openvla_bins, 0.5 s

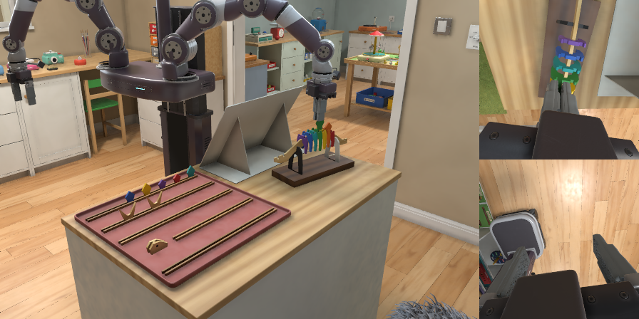R -867 -241 1740, 0 92 39, -81 -23 54, 94. L 272 -147 1477, -1 92 38, -58 -32 75, 5. Base. Camera 650, 0 -92 -39

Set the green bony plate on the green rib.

128 128 128 128 128 128 255 127 140 133 128 128 128 1 128 128 128
